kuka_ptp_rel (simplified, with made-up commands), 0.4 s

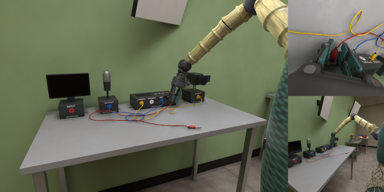R joints 146 42 -9 96 -12 -41 9, 710 -548 58, 15 30 -94, 51 79 34, 26. Torso joints 546. Base. Camera 209 443 372, 58 -77 -26, -80 -60 0

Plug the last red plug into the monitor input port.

PTP_REL {A1 4.12, A2 -4.14, A3 -4.21, A4 4.30, A5 0.82, A6 2.80, A7 4.71}
GRIP(25.6)
